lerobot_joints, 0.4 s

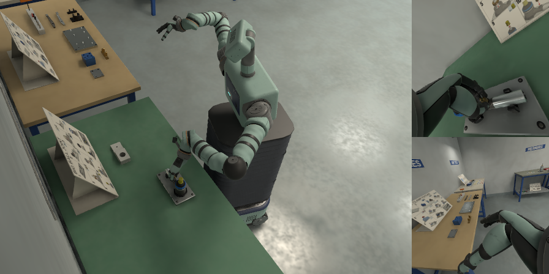R joints -38 84 79 141 -156 117 -79, 358 -460 1148, 78 9 -62, 1 -99 -13, 81, tips 13 -10 103, 18 89 104, 3 90 105. L joints 80 72 -83 127 85 -113 159, 462 265 879, 0 0 -100, -73 -69 0, 6, tips 12 -31 103, 20 -49 104, 5 -48 103. Torso joints 213. Base. Camera 717 1206 2235, -25 -62 -74, -95 30 8
{"right_j1.pos": -38.2, "right_j2.pos": 84.0, "right_j3.pos": 79.1, "right_j4.pos": 141.2, "right_j5.pos": -155.8, "right_j6.pos": 116.6, "right_j7.pos": -78.7, "right_grip.pos": 100, "right_thumb_x.pos": 12.6, "right_thumb_y.pos": -10.3, "right_thumb_z.pos": 103.3, "right_index_x.pos": 17.8, "right_index_y.pos": 89.0, "right_index_z.pos": 104.3, "right_middle_x.pos": 3.4, "right_middle_y.pos": 89.6, "right_middle_z.pos": 105.3, "left_j1.pos": 79.6, "left_j2.pos": 71.7, "left_j3.pos": -82.7, "left_j4.pos": 127.4, "left_j5.pos": 85.1, "left_j6.pos": -112.9, "left_j7.pos": 158.8, "left_grip.pos": 7, "left_thumb_x.pos": 12.2, "left_thumb_y.pos": -30.6, "left_thumb_z.pos": 102.7, "left_index_x.pos": 19.6, "left_index_y.pos": -49.4, "left_index_z.pos": 104.2, "left_middle_x.pos": 5.5, "left_middle_y.pos": -48.2, "left_middle_z.pos": 103.3, "t1.pos": 212.7, "forward.pos": 0.0, "left.pos": 0.0, "turn_left.pos": 0.0}

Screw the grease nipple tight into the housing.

{"right_j1.pos": -38.2, "right_j2.pos": 84.1, "right_j3.pos": 79.1, "right_j4.pos": 141.0, "right_j5.pos": -155.7, "right_j6.pos": 116.6, "right_j7.pos": -78.8, "right_grip.pos": 100, "right_thumb_x.pos": 12.6, "right_thumb_y.pos": -10.3, "right_thumb_z.pos": 103.3, "right_index_x.pos": 17.8, "right_index_y.pos": 89.0, "right_index_z.pos": 104.3, "right_middle_x.pos": 3.4, "right_middle_y.pos": 89.6, "right_middle_z.pos": 105.3, "left_j1.pos": 72.0, "left_j2.pos": 84.4, "left_j3.pos": -78.3, "left_j4.pos": 130.6, "left_j5.pos": 62.3, "left_j6.pos": -72.4, "left_j7.pos": 103.2, "left_grip.pos": 0, "left_thumb_x.pos": 15.3, "left_thumb_y.pos": -44.4, "left_thumb_z.pos": 97.9, "left_index_x.pos": 18.4, "left_index_y.pos": -41.3, "left_index_z.pos": 102.3, "left_middle_x.pos": 4.5, "left_middle_y.pos": -42.8, "left_middle_z.pos": 101.7, "t1.pos": 212.0, "forward.pos": 0.1, "left.pos": 0.1, "turn_left.pos": 0.0}
